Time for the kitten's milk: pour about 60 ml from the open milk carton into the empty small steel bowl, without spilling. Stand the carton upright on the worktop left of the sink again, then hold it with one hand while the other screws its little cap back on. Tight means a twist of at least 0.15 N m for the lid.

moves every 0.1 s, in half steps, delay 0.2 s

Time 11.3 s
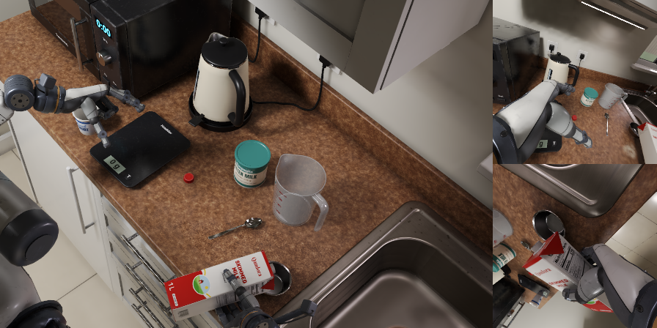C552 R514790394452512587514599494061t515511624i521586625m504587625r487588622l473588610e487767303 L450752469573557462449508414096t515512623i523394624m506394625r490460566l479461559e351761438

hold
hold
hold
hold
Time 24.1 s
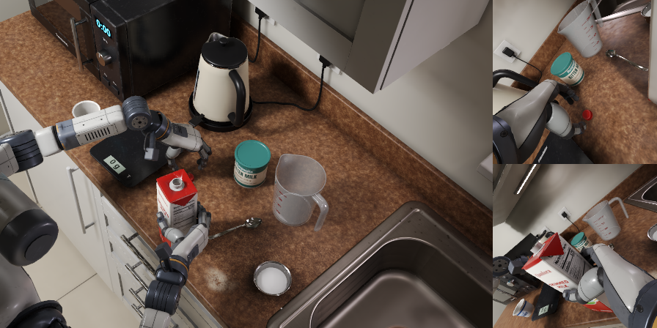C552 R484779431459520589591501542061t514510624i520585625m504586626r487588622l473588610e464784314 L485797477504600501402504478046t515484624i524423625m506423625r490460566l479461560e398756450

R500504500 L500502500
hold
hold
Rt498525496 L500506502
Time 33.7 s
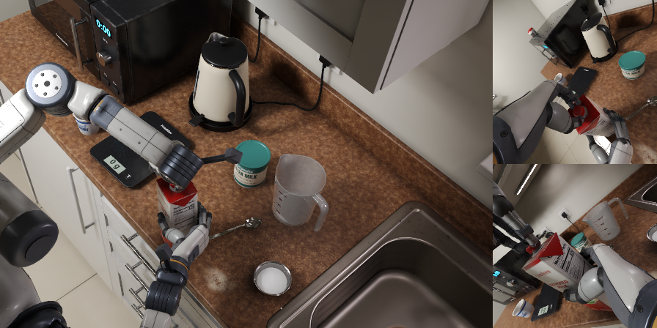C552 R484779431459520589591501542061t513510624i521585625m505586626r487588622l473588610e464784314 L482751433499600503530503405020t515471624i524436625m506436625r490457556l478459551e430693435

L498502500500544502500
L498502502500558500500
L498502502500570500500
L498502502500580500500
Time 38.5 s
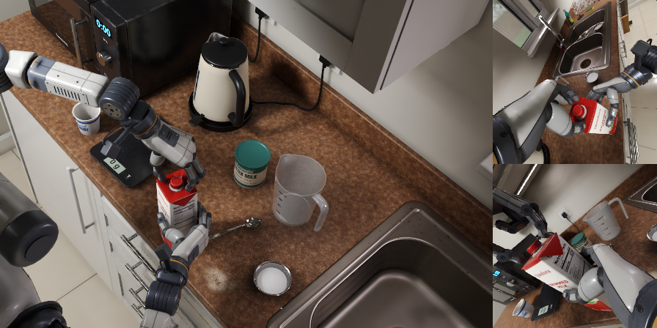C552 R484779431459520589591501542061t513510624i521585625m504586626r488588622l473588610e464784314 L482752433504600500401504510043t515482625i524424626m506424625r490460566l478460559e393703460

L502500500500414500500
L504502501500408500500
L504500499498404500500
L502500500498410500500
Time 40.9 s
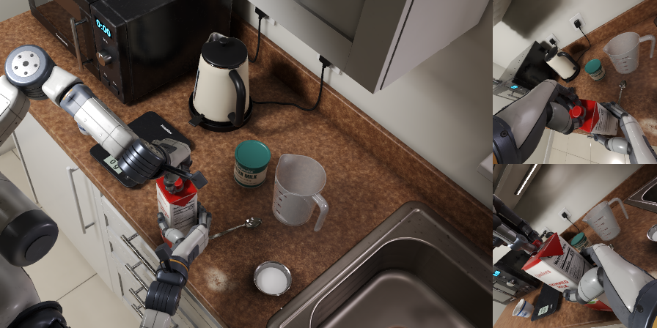C552 R484779431459520589591501542061t513510624i521585625m504586626r488588622l473588610e464784314 L482753433501600504467504406020t515472624i524437626m506436625r490460565l479460559e418695447

Li498510497r500500497
Lr500500497l500500498
Lr500500497l500500498
hold
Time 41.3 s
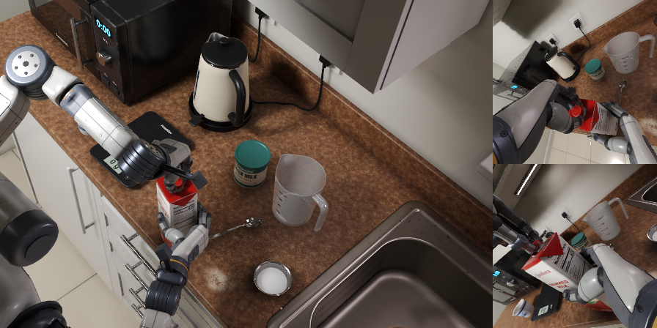C552 R484779431459520589591501542061t513510624i521585625m504586626r488588622l473588610e464784314 L482753433501600504466504406019t515471625i524437626m506436625r490460561l479460555e418695447

Rt499525496m501491499r499497500 Lr500499497l500499498
hold
hold
L500500502500512500500r500499498l500499498
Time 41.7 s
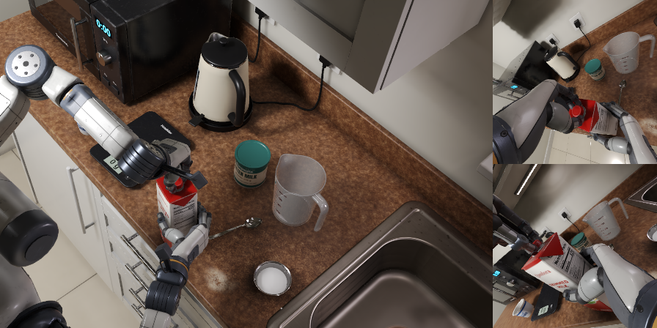C552 R484779431459520589591501542061t513510624i521585625m505586626r487588622l473588610e464784314 L482753433501600504466504406019t515471625i524437626m506437625r490459558l479459553e418695447

L500500502500528500500e476496514
L498500500500544500500
L498500500500558500500r499498499
L498500502500570500500
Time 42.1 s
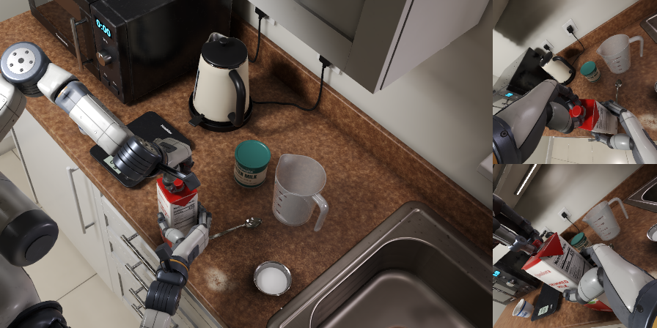C552 R484779431459520589591501542061t513510624i521585625m505586626r487588622l473588610e464784314 L482753433502600503448504414019t516471625i524437626m506437625r490459556l478459551e413694450

L500500502500580500500e431520536
L500500500500584500500
L498500500500586500500
L498500502500576500500
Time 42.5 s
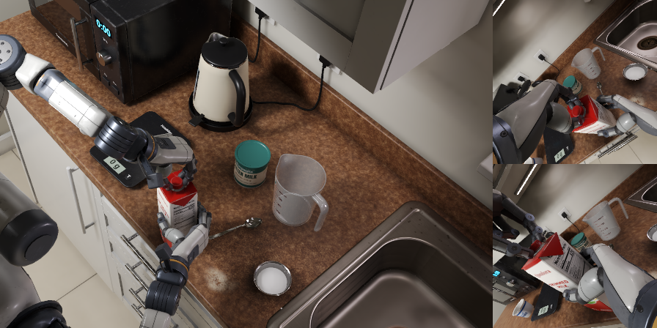C552 R484779431459520589591501542061t513510624i521585625m505586626r487588622l473588610e464784314 L482753433503600501410503457019t516471625i524437626m506437625r490457556l478458551e400699457

L500498502502566498500
L500498502502550498500e483516507
L500498502500534500500t500482494
L500498500500520500500
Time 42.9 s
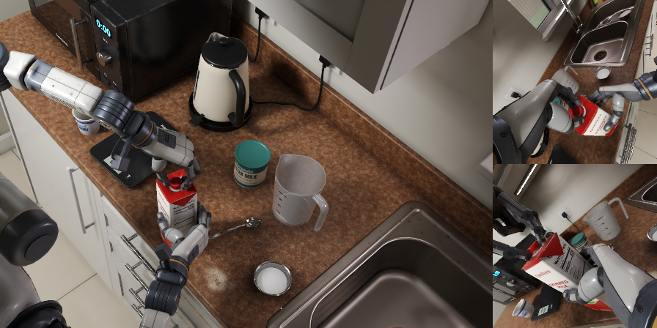C552 R484779431459520589591501542061t513510624i521585625m505586626r487588622l473588610e464784314 L482753433504600500400504504019t516471625i524437626m506437625r490457556l478458551e393705460

hold
hold
hold
hold
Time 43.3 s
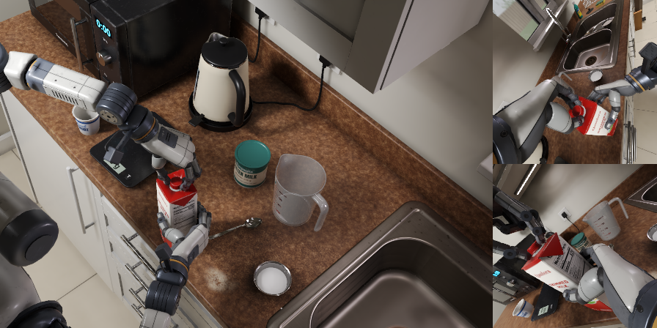C552 R484779431459520589591501542061t513510624i521585625m505586626r487588622l473588610e464784314 L482753433504600499401504513019t516471624i524437626m506437625r490457556l478458551e393706460

hold
hold
hold
L500498500500510500500t501472489i498516495m499512495r500500501
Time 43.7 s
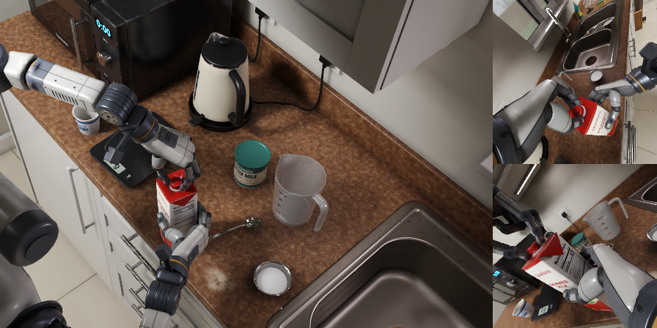C552 R484779431459520589591501542061t513510624i521585625m505586626r487588622l473588610e464784314 L482753433504600499401504513019t516471624i524437626m506437625r490457556l478458551e393706460

L500498500500520500500t504459479i496523491m499519491
L500496502500532500500t504457478i496524490m499520490
L498496502500540500500t504457477i496525489m499520490
L500496500500544500500r500500499
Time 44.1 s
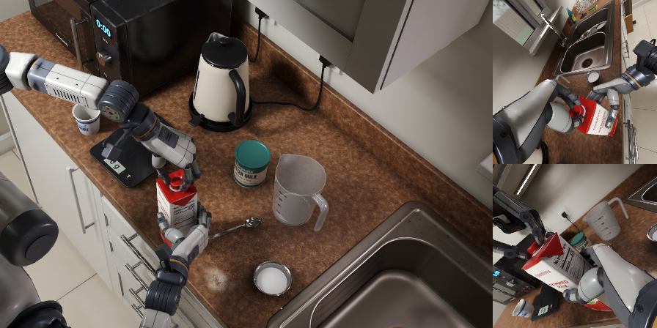C552 R484779431459520589591501542061t513510624i521585625m505586626r487588622l473588610e464784314 L482753433503600499404504527018t516470624i524437626m507437625r490457557l478458551e393708461

L500496500502544500500i493523490m499521490e520512499
L500496498502536500500
L500496498500526500500
L500496498500516500500
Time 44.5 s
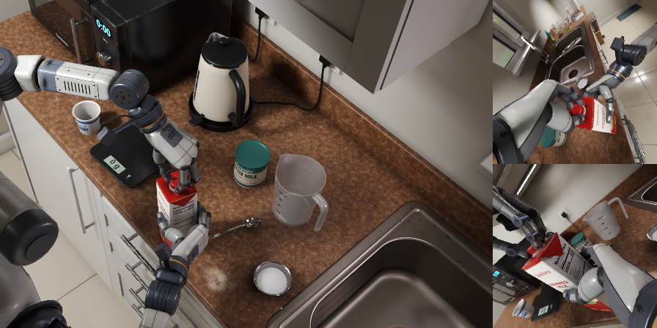C552 R484779431459520589591501541061t513510624i521585625m505586626r487588622l473588610e464784314 L482753433503600498416504554015t519469624i531441625m509437625r490457556l478458551e396711461

hold
hold
L498496500500512500500
L498496500500522500500
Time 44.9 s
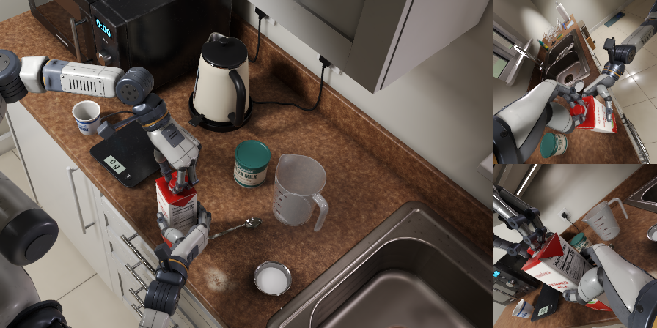C552 R484779431460520589591501541061t513510624i521585625m505586625r487588622l473588610e463784314 L482753433503600498420504559015t519470624i532441625m510437625r490457556l478458551e398712461

L500496500500526500500
L500496498500526500500
Li488522490m495520490
L498496500500506500500
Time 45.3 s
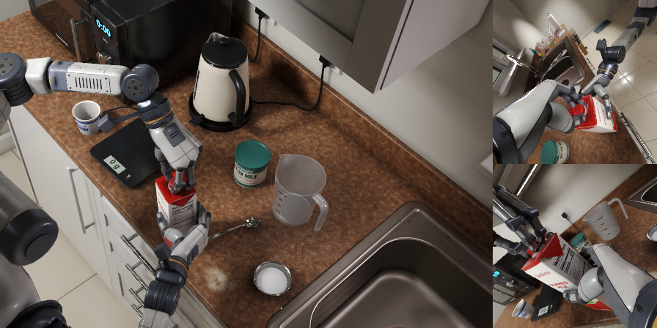C552 R484779431460520589591501541061t513509624i521585625m505586625r487588622l473588610e463784314 L482753433503600497431504572015t520470624i532441625m510438625r490457556l478458551e401714460

hold
Rm499491499r501497500 Lt504459478m503521489
Lt505459478m505522488
hold
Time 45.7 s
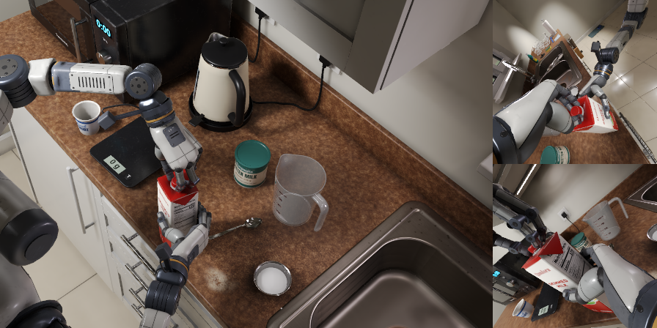C552 R484779432459520589591501542061t514510624i521586625m504586626r487588622l473588610e464783314 L482753433503600497433504574016t515469624i519437626m500438625r490457556l478458551e401714460

L502496500500504500500
R500504498500500500500t497525496i500485499 L502496500500516500500t504459478
L500496502500522500500
L500496502500514500500t502459478
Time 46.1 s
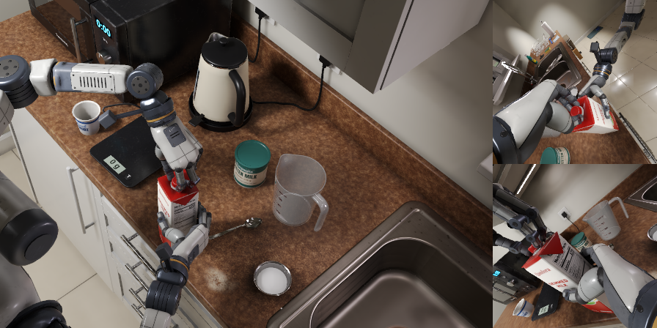C552 R484779431459520589591502542061t514510624i521586625m504586626r488588622l473588610e465783314 L482753433502600497437504578016t516469624i519437626m499439625r490457556l478458551e403715459

hold
Lt499463481i501524490m506520489
Rt496525496m501491499 Lt500459478i501526488m505522487
L500496500502504500500t499459478
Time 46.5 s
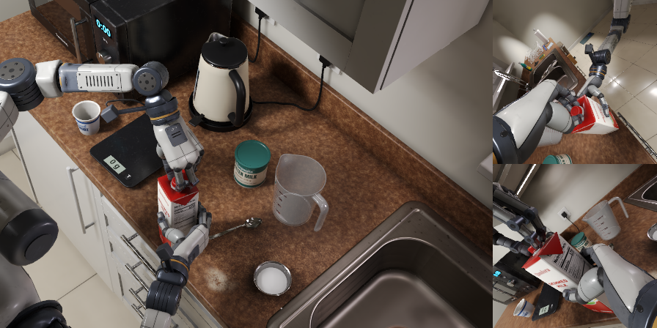C552 R484779431459520589591502542061t514510624i521586625m504586626r488587622l473588610e464783314 L482753433502600496442504582015t517469624i519437626m499439625r490457556l478458551e405715459

L500496500502518500500t497463481i500524490m505520489
L500496500500524500500t496458477i497524489m500520489e519494491
Re506502499 L500496498500516500500i495523490m498519490
Li491516493m498521490
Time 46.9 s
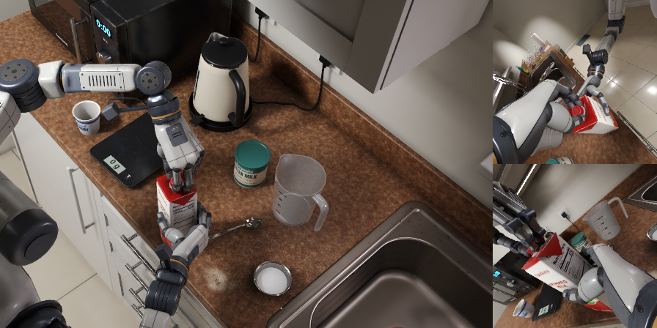C552 R484779431459520589591501541061t513510624i521585625m505586626r488587622l473588610e464784314 L482753433502600496450504587014t519470624i530445624m507437625r490457556l478458551e407715458

L500498500t498459478i493508496m495524488
R498504500 Lt501465481i498497501m497534481
L500498502500506500500t501468484i498502499m494532484
Rt494525496 L502498502500518500500t504468484i498507497m492532485
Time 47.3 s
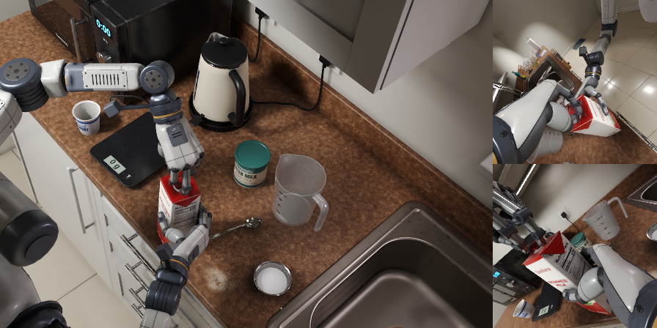C552 R484779431459520589591502541061t514510624i521587625m504587626r488587622l473588610e464784314 L482753433502600496452504588003t511461622i521456619m512431627r490457556l478458551e407714458

L502498502502522500500t506468483m494533484
hold
L502498502500504500500t507466482i501506497m495533483
hold
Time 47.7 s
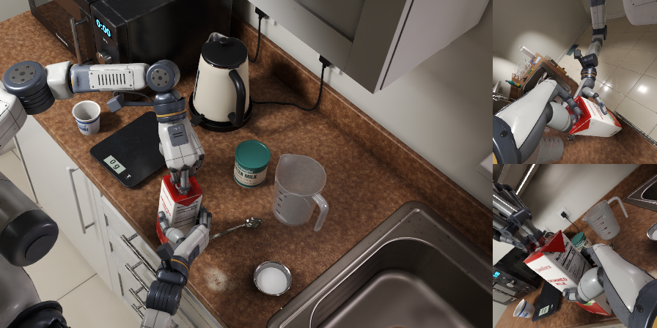C552 R484779431459520589591502542061t515511624i521587625m504587626r488587622l473588610e465784314 L482753433502600496463504593002t510462622i519458619m509432627r490457556l478458551e410715457

hold
Rt493524496i501483499 Lt504478491i501504498m497521491
Lt501496499i500501500m500504499
Lt500501500i499498501m500498500
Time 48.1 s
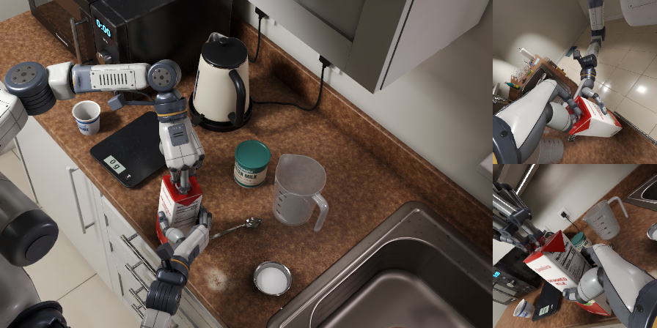C552 R484779431459520589591502542061t515511624i521587625m504587626r488587622l473588610e465784314 L482753433501600496464504593003t510463622i519458619m508432627r490457556l478458551e411715456

Lt500503500i498495501m501497500
Lt501507500i499488503m500494499r500501501l500501501
Rt492524495 Lt503519501i499468506m499484497r500503503l501502503
Lt504519501i501465506m499483496r500502506l501502505
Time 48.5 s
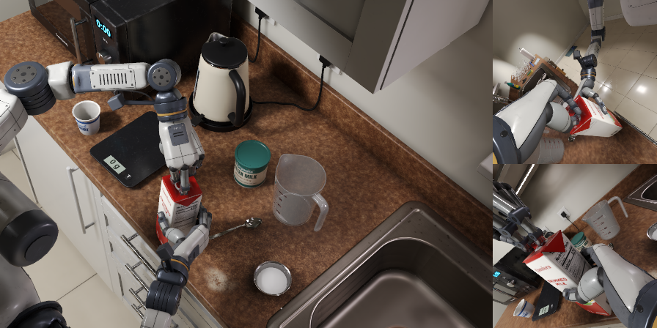C552 R484779431459520589591502542061t514511624i521587625m504587626r488587622l473588610e465784314 L482753433501600496464504593011t510467623i519456619m509427628r490457556l478459551e411715456

Li505462504m498487496
L502504500i506466499m498500499r500500503
Lt501502500i506485499m499507501r500500502l500500502
Rt499525497i499486499 Li502503501r500500502
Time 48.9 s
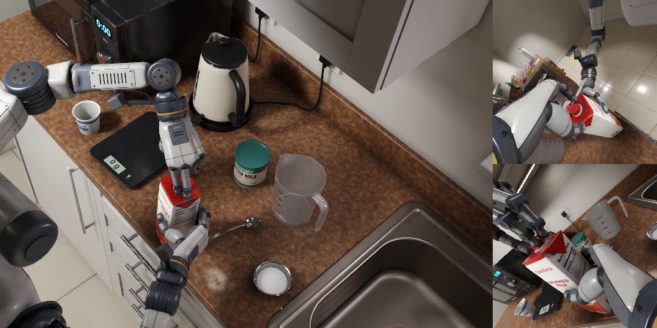C552 R483779431458520589591502542061t509509624i522585625m505586626r488587622l473588610e465784314 L482752433502600496464504593058t514486624i523414624m507411623r490460562l479461556e411714456

Li499512502m500505501r500500502l500500502
Rt502525497 L500502500500494502500r500500502
L502500500500480500500r500500502l500500502
Rt503526497 L504500501500464500500r500500502
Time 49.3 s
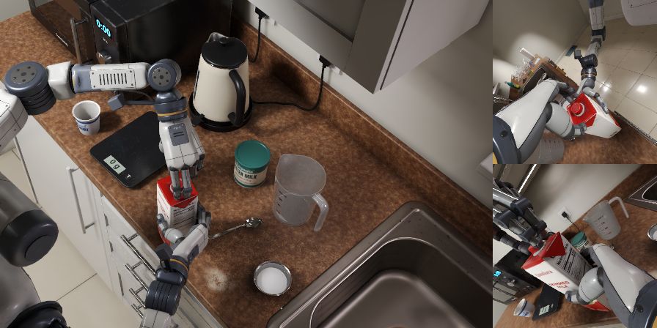C552 R484779432459520589591501542061t508509624i522585625m505586626r488587622l473588610e465784314 L482753433501600496462504592053t515487624i524418625m506419625r490460564l478461558e411714456

L502500502500448500500i500501500
L502500500500436500500
Rt503525497 L502500500500432500500l501500500
L504498499500438500500e461472506
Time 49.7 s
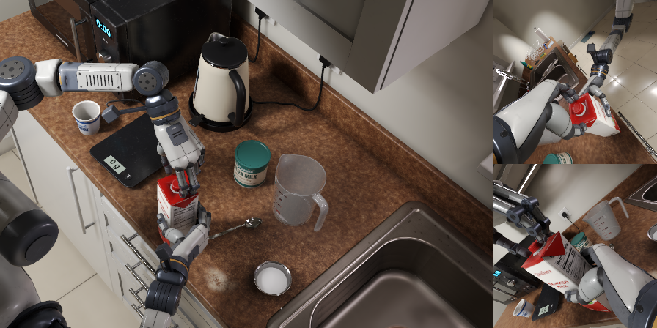C552 R484779432459520589591501542061t509509624i522585625m505586626r488587622l473588610e465784314 L483753433502600498431503572052t515486624i524420625m506420625r490460566l478461559e402713460

Rt504526497 L504498499498450500500
L502500500498466500500
L502502500500484500500
Rt504526497
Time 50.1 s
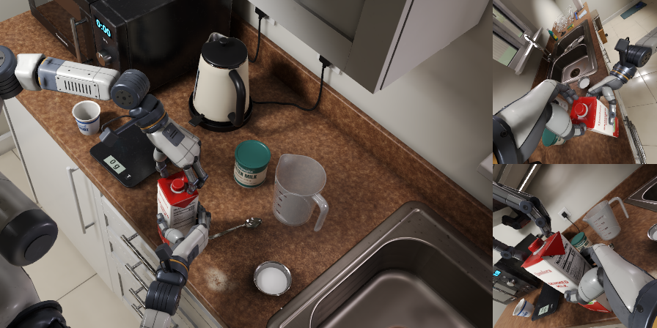C552 R484779431459520589591501542061t511509624i522585625m505586626r488587622l473588610e465783314 L483753433503600498409504542052t515486624i524420625m506420625r490460566l479461559e396709460

hold
L500500500
hold
hold
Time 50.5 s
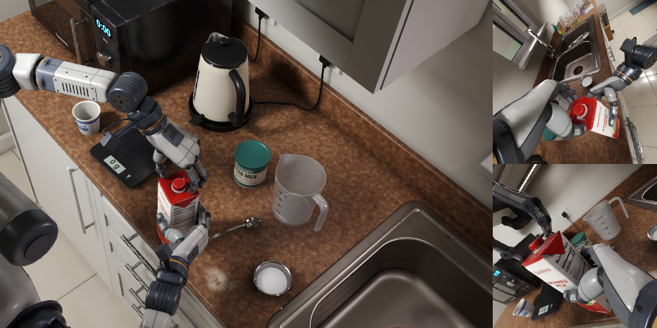C552 R484779431459520589591501542061t512509624i522585625m505586626r488586622l473588610e465783314 L483753433503600499408504540052t515486624i524420625m506420625r490460566l479461559e396708460

L500502500
hold
hold
hold
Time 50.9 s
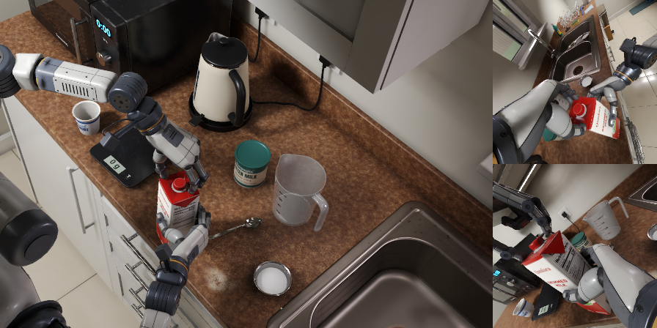C552 R484779431459520589591501542061t513509624i522585625m505585626r488586622l473588610e465783314 L483753433503600499408504540052t515486624i524420625m506420625r490460566l479461559e396708460

R498502500498500498500 L498500502t500499500
R496502503497500496500 L492500503t501488499i500506499m500506499r500500499l500500499
R495502505495500495500 L486500502t500496500i500504500m500504500r500501500l500500501
R493502505495500493500 L483500505t501485498i499508499m500508498r500500499l500500499
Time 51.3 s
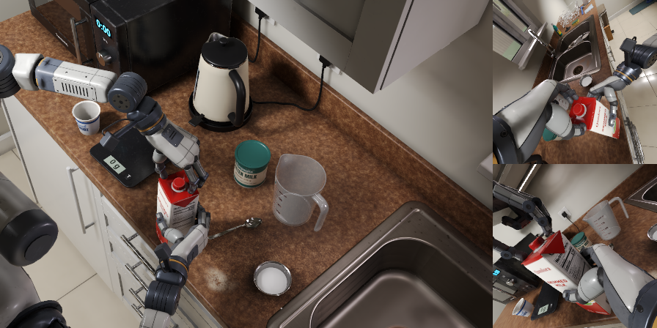C552 R483779432459521589591500542061t513509624i522585625m505585626r488586622l473588610e464784314 L483753433503600499408504540048t515484624i524421625m506421625r490460566l479461559e395709461

R493502505495500493500 L487500504t500502501i500500501m500500501r500500501l500500501
R494502503495500495500t503526496i498486499m499493499r499499500 L490500504t500504501m500499501
hold
hold
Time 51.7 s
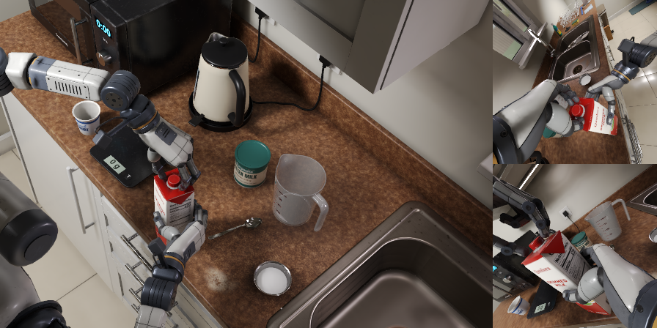C552 R482779433460527588591497542061t514509624i522585625m505585626r488586622l473588610e463784316 L479753434503600499408504540039t515479624i523425626m506425625r490460566l479461560e392709461

hold
L504502499t500494500i500506500m500505500
L508502499t500494500
R500504502t500525496i499484499r501498500 Li500507500m500505500
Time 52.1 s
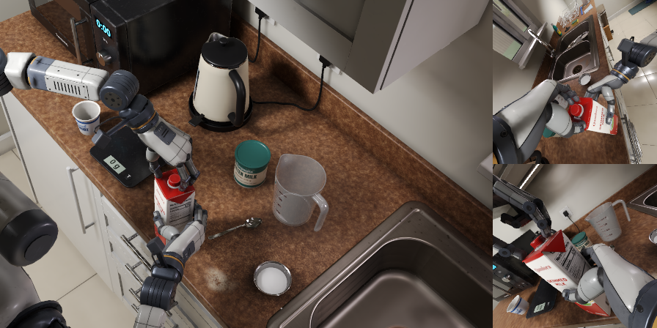C552 R482779432460527588591497542061t515510624i521586625m504586626r487586622l473588610e463784316 L480753434503600499408504540041t515481625i524425626m506425625r490460567l479461560e392709461

Lt500495500i500507500m500505500
Li500507500m500505500
Lt500496500i500507500m500505500
Lt500495500i500507500m500501500
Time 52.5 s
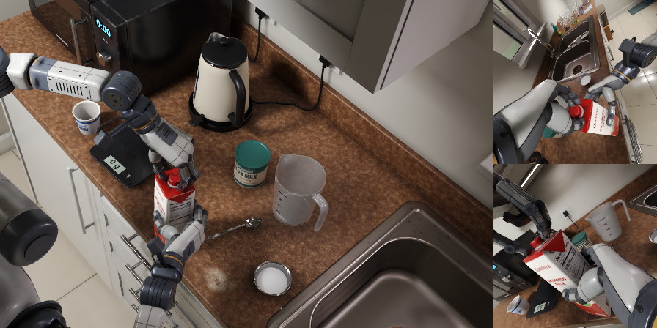C552 R481779433460527588591497542061t515510624i521586625m504585626r488586622l473588610e463784316 L480753434503600499408504540026t515474625i524435626m506432626r490460567l479461560e392709461

Rt498525496 Lt500495500i500507500
Lt500498500i500503500
Lt500494498i499504498m500505498r500500499l500500499
L500502502500502500500t501488496i499507497m500508497r500500497l501500497
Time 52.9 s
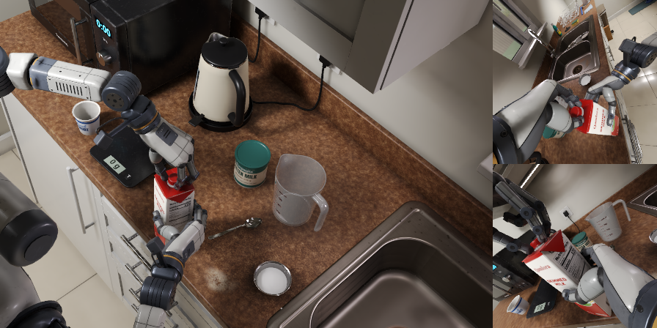C552 R481779433460527588591497542061t515510624i521586625m504585626r488586622l473588610e463784316 L480753434503600499408504540020t515471625i524440627m506432626r490460567l479461560e392709461

L500502502500514500500t501483494i498510496m499510497
L500500502500526500500t502480493i498511496m499510497r500500497l501499497
L502500502500530500500t501480493m499510496r500500497l501500497
Rt497525496i500485499m501492499 L502500502500530500500t500480493i498511496m500511496r500500497
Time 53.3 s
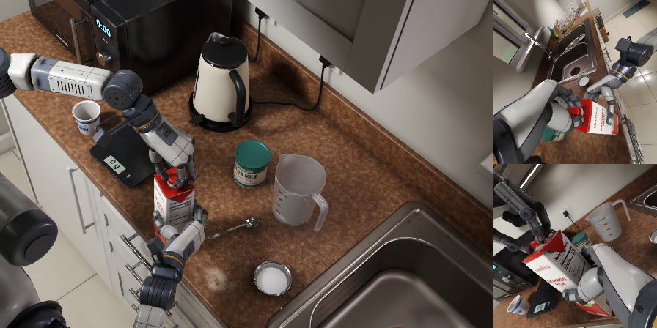C552 R482779433460527588591497542061t515510624i521586625m504585626r488586622l473588610e463784316 L480753434503600498413504549016t516469624i524442625m506434625r490460563l479461557e394711461

L500500500500520500500t499480493r500500497l500500498
Lt499479493m500512496r500500497l500500498
R498504500 Lt498478492m500512495l500500498
Lt498475490i498511495m500513494r500499497l500499498
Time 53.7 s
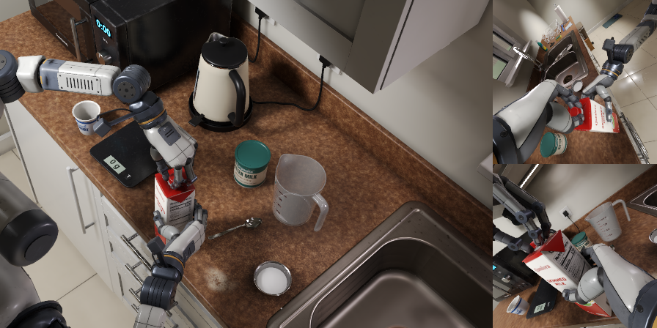C552 R482779433460527588591497542061t515510624i521586625m505585626r488586622l473588610e463784316 L480753434503600498421504561014t518469624i524443625m506435625r490460560l479460554e396712461

Lt499480493i498509497m500511496r500499499
Lt499493498i499503499m500504499r500500501l500500501
Lt500501500i500498500m500499500
Lt500503500i500497500m500497500
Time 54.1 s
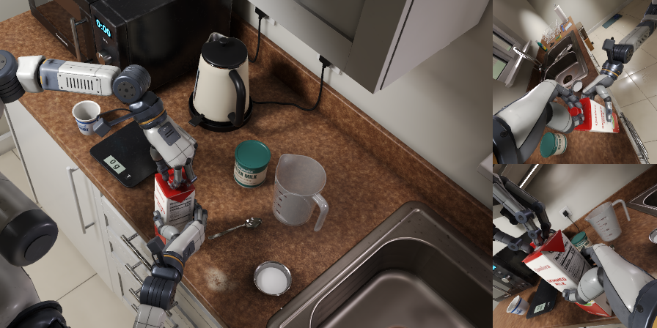C552 R482779433460527588591498542061t515510624i521586625m505585626r488586622l473588610e463784316 L480753434503600498421504561015t518469624i524443625m505435625r491460558l479460552e396712461

Rt496525496 Lt500504500i500495500m500495500
Lt498508500i500487500m500491500r500500502l500500502
Lt497509500i500487500m501496500r500500504l501501503
Lt497506500i500492500m501499500l501502503
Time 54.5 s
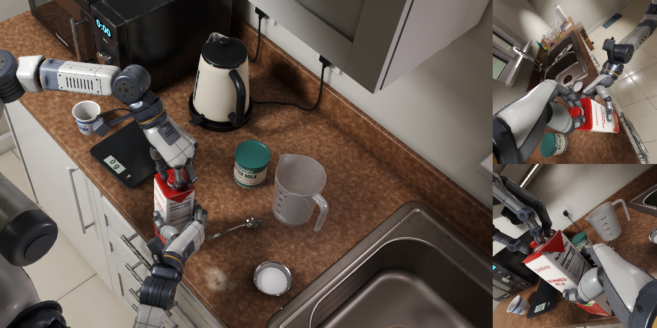C552 R481779433460527588591498542061t513510624i521586625m505585626r488586622l473588610e463784316 L480753434503600498421504561026t518474624i524436625m505429625r491460560l479460554e396712461

L500500502498498500500t498501500i500498500r499499503l500501503
L503500504500490500500t499498500i500501500r500500502l500500502e492488499
L503500506500482500500r500500502
L501500506500478500500r500500502l500499501
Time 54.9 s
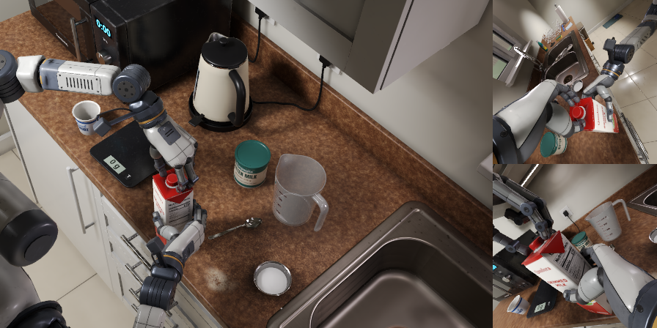C552 R481779433460527588591497542061t512510624i522585625m505586626r488586622l473588610e463785316 L480753434503600498419504558036t515479624i524428625m506428625r490460564l479462558e396711461

L501500506500478500500
L501500504500486500500l500500501
hold
Rt500525497r500498500
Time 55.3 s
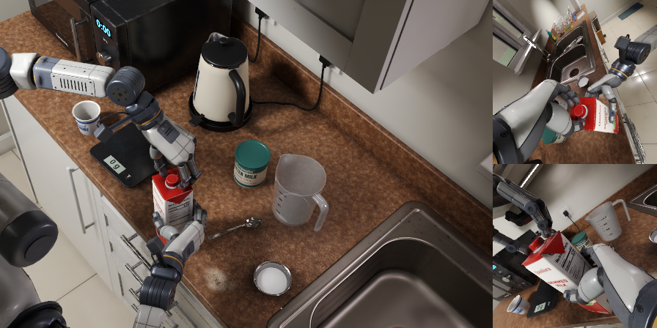C552 R481779433460527588591497542061t512510624i522585625m505586626r488586622l473588610e463785316 L481753435503600498411504546034t515478624i524429625m506428625r490460566l479461559e393710461

hold
Lt500496500i500504500m500505500
Rt501526497 L498500498
L497500496t500496500i500504500m500505500
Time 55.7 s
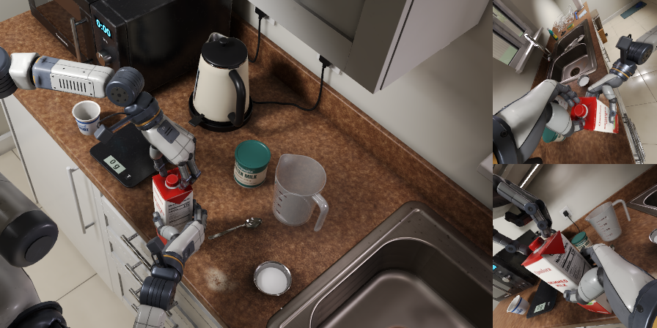C552 R481779433460527588591497542061t512509624i522585625m505586626r488586622l473588610e463785316 L481753435503600498411504546032t515477624i524429625m506429625r490460566l479461559e393710461

L498500498t500497500i500504500m500505500
Lt500497500i500504500m500505500
Lt500497500i500502500m500505500
Rt502526496 Lt500501500i500501500m500501500
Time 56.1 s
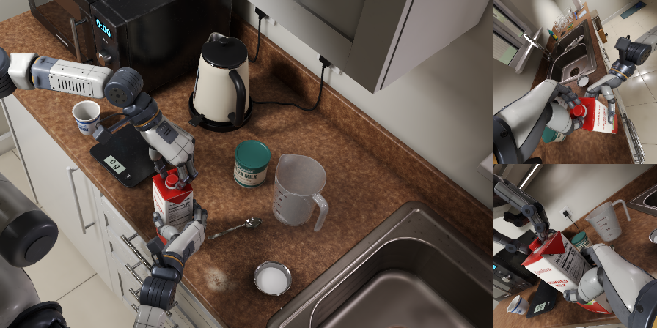C552 R481779433460527588591497542061t512509624i522585625m505586626r488586622l473588610e463785316 L480753435503600498411504546023t515473624i524434625m506436626r490460566l479461559e393710461

Lt500495499i499503499m500502499r500500499
Lt501489497i499505498m500504497r500500497l501499498
Lt501486496i499507498m500506497
L500500500500508500500t502481494i499509497m499509496r500500497l501500497
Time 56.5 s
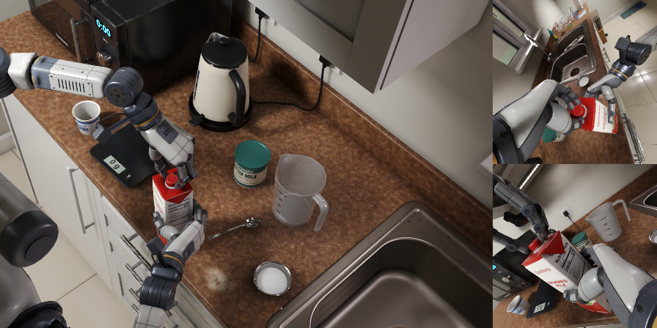C552 R481779433460527588591497542061t512510624i522585625m505586626r488586622l473588610e463785316 L480753435503600498411504546021t515472624i524435625m506437625r490460565l479461559e393710461

L500500500500516500500i499510497r500500497l500500497
L500500500500526500500t502482494i498511497r500500497
L500500500500532500500t502481494r500500497l500500498
Rt503525497r499498500 L500498498500528500500t501481494i498512497m500508497r500500497l500499498
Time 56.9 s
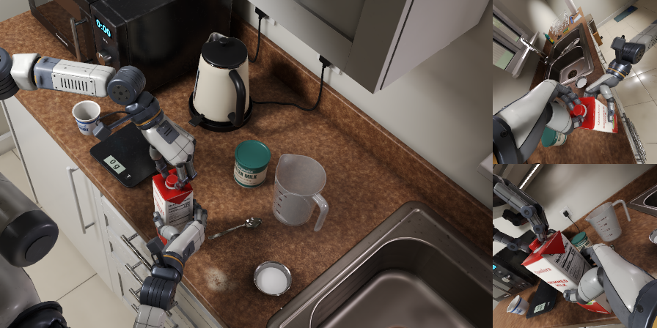C552 R482779433460527588591497542061t512510624i522585625m505586626r488586622l473588610e463785316 L480753435503600498417504556018t516470623i524435625m505439625r490460561l479461555e395711461

L500498498500520500500t500480493i498513496m500509496l500499498
L500500500500512500500t499477492i498515495m500510496r500499498l500499498
Lt498474490i498517494m500511495l500499498
Rt503526496m499492499 Lr500499498
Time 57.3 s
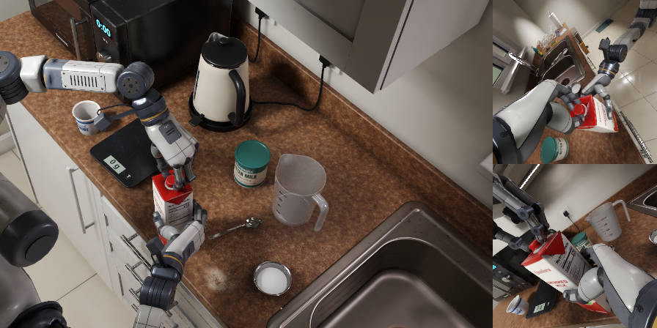C552 R482779433461527588591497542061t513509624i522585625m505586626r487586622l473588610e463785316 L480753435503600497427504568018t518470624i523434625m505440624r490460558l478460553e398713461

Lr499499499
L498498498500502500500r499499499l500499499
L498498500500508500500
L500500500500516500500
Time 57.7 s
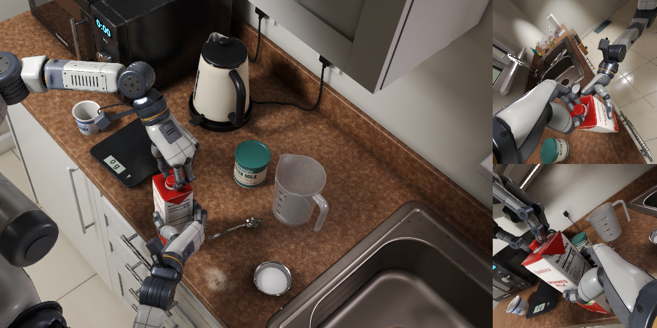C552 R481779433461527588591497542061t513509624i522585625m505585626r487586622l473588610e462785316 L480753435503600498428504569017t518469624i524434625m505440624r490458557l478459551e398713461

L500500500500520500500t497474490r500499499
L500498498500518500500
L500498498500510500500m501508496
hold
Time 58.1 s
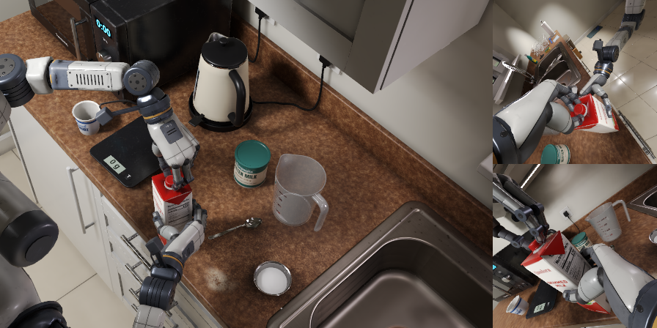C552 R481779433461527588591496542061t513509624i522585625m505585626r487586622l473588610e462785316 L480753435503600497436504577016t517469624i524434625m505442624r490458556l478458551e401714460

hold
Lt498487496i499509498m500504499
Lt501500500i499500500m499500500
Lt501502500i500498500m499498500
